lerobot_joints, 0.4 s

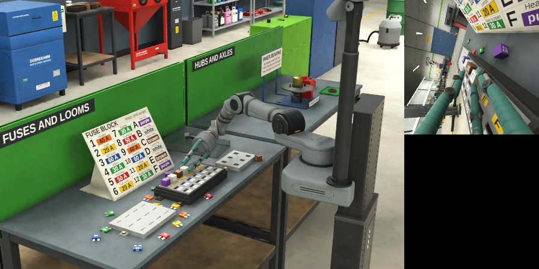R joints 19 8 80 62 26 109 27, 635 22 894, 6 95 -29, 87 -20 -45, 36. Torso joints 751. Base. Camera -466 2002 1875, 43 -83 -35, -89 -46 0
{"j1.pos": 19.1, "j2.pos": 8.0, "j3.pos": 80.1, "j4.pos": 62.3, "j5.pos": 26.2, "j6.pos": 109.5, "j7.pos": 26.8, "grip.pos": 28, "t1.pos": 750.6, "forward.pos": 0.0, "left.pos": 0.0, "turn_left.pos": 0.0}

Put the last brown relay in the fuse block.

{"j1.pos": 18.9, "j2.pos": 8.2, "j3.pos": 78.7, "j4.pos": 63.5, "j5.pos": 26.1, "j6.pos": 109.3, "j7.pos": 27.1, "grip.pos": 37, "t1.pos": 750.6, "forward.pos": 0.0, "left.pos": -0.1, "turn_left.pos": 0.0}
